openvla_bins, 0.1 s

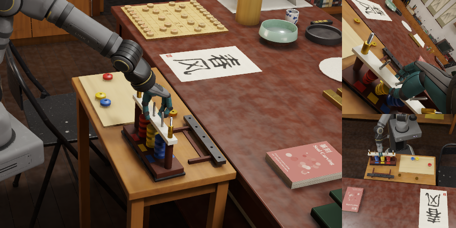R -45 4 1536, -15 86 49, 90 -9 43, 23, tips 13 21 104, 20 56 105, 6 56 105. Base. Camera 944, 6 -85 -53

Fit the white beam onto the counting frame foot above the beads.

128 128 128 128 128 128 80 128 127 128 128 129 128 128 129 128 128 128 128
